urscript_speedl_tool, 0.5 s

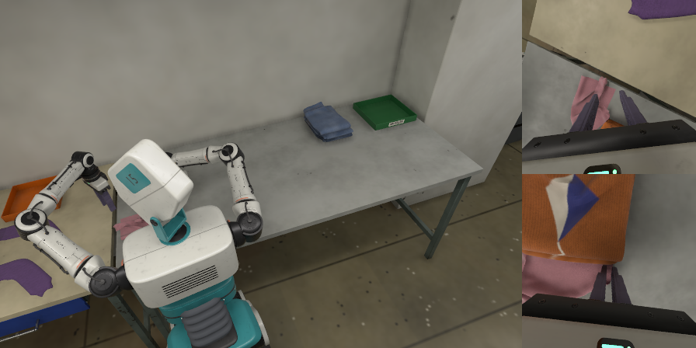R -472 1120 1073, -1 100 3, 95 0 30, 12. L -744 1004 960, 0 100 0, -79 0 61, 50. Base. Camera 1936, -5 67 74, 100 8 0

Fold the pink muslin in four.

speedl(in_tool([-0.006, 0.015, 0.008, 0.00, 0.00, 0.00]), a=5) # right
rq_move(232) # right
speedl(in_tool([0.000, 0.000, 0.000, 0.00, 0.00, 0.00]), a=5) # left
rq_move(155) # left
set_base([0.000, 0.000, 0.000])
